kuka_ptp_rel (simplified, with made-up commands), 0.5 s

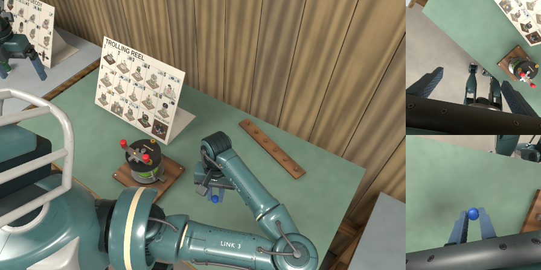R joints 91 100 -81 139 -77 102 -134, 234 -363 164, -12 0 -99, 9 100 -1, 21. L joints 147 33 -122 81 -45 102 -140, 438 208 415, 0 0 -100, 0 -100 0, 110. Torso joints 373. Base. Camera -223 -403 990, 64 9 -77, 11 -99 -3

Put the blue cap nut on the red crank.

R: PTP_REL {A1 6.43, A2 -34.92, A3 0.88, A4 -7.93, A5 6.24, A6 4.46, A7 -0.96}
R: GRIP(11.2)
L: PTP_REL {A1 0.11, A2 -0.13, A3 0.07, A4 -0.41, A5 0.10, A6 0.33, A7 -0.14}
SET_torso({t1 -2.4})
